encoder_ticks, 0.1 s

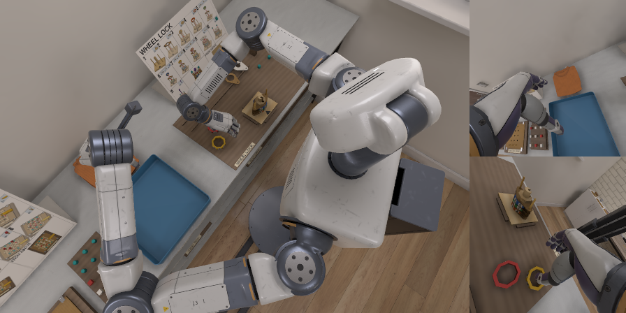R joints 86 28 -115 91 110 -93 -143, 425 -168 932, -1 0 -100, -93 -38 1, 68, tips 15 5 124, 21 88 126, 4 89 126, -13 89 122, -28 90 109. L joints 87 37 -62 104 60 -98 57, 587 145 1243, 0 0 -100, -100 0 0, 96, tips 15 12 123, 21 -106 124, 4 -106 125, -13 -107 122, -28 -104 102. Torso joints 799. Base. Camera 185 232 1880, 15 -30 -94, -93 -37 -3
3028,2361,742,3081,3304,995,426,68,15,5,124,21,88,126,4,89,126,-13,89,122,-28,90,109,3040,2468,1346,3227,2733,928,2692,96,15,12,123,21,-106,124,4,-106,125,-13,-107,122,-28,-104,102,799,0,0,2048

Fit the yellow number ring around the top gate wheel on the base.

2979,2267,736,2987,3259,1000,366,69,15,5,124,21,89,126,4,89,126,-13,89,122,-28,90,109,3040,2467,1345,3229,2732,927,2695,96,15,12,123,21,-106,124,4,-106,125,-13,-107,122,-28,-104,102,799,0,0,2048
